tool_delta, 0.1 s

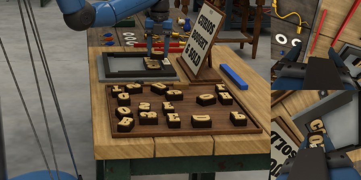R 90 462 1560, 0 100 0, -99 0 14, 49. L 84 454 1894, 0 100 0, 24 0 -97, 94. Base. Camera 536, 1 36 93, 100 -2 0

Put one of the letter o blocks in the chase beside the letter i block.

R442525502500499482490 L500500500 B500500500
